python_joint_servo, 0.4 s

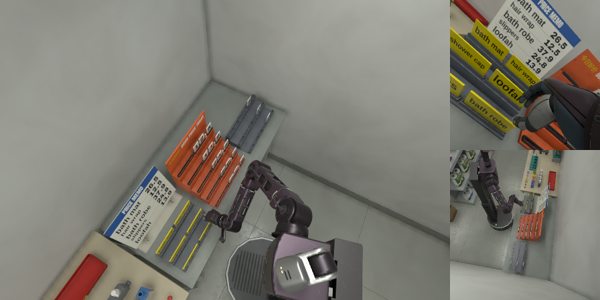R joints 35 46 -94 112 -11 -77 108, 385 -159 150, 13 -4 -99, 96 -25 14, 26, tips 13 20 105, 20 58 106, 5 59 106, -8 34 56, -18 33 50. Torso joints 874. Base. Camera 240 72 1483, 11 -43 -90, -97 -24 -1
arm.servo_j([0.610, 0.806, -1.636, 1.955, -0.198, -1.348, 1.884])
arm.gripper.move(0.026)
arm.move_thumb(0.013, 0.020, 0.105)
arm.move_index(0.020, 0.058, 0.106)
arm.move_middle(0.005, 0.059, 0.106)
arm.move_ring(-0.008, 0.034, 0.056)
arm.move_little(-0.018, 0.033, 0.050)
torso.move(0.874)
base.move(0.000, 0.000, 0.000)

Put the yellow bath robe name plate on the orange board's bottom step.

arm.servo_j([0.569, 0.714, -1.656, 1.704, -0.255, -1.204, 1.962])
arm.move_index(0.020, 0.059, 0.106)
arm.move_ring(-0.008, 0.034, 0.055)
arm.move_little(-0.017, 0.033, 0.049)
